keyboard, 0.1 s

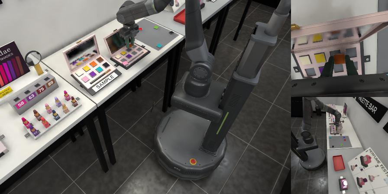R -85 801 1087, 0 100 0, 71 0 70, 28. Camera 1708, 1 77 64, 100 -1 0

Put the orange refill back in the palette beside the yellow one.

> a2 s2 q1 x2
